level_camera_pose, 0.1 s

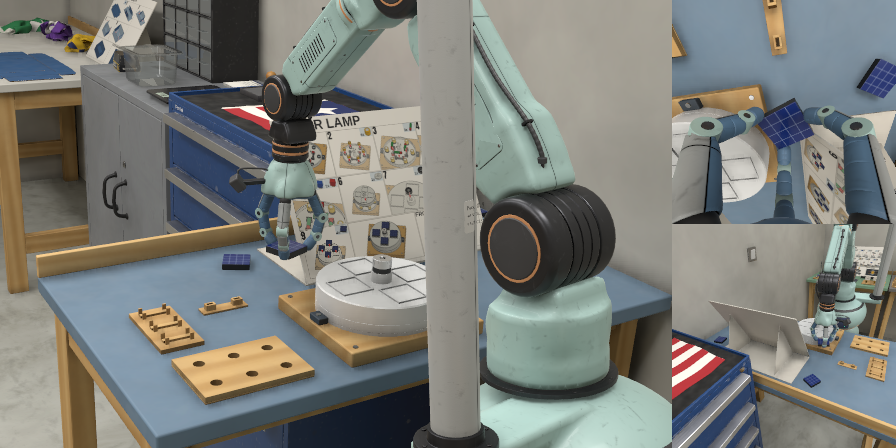R -57 558 1440, 0 100 -1, 12 1 99, 53, tips 0 -34 146, 29 17 146, -31 18 147. Base. Camera 655, 1 34 94, 100 -4 0
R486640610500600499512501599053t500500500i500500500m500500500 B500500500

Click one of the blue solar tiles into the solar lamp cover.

R493637602501600499476501597038t500511497i489494496m513491496
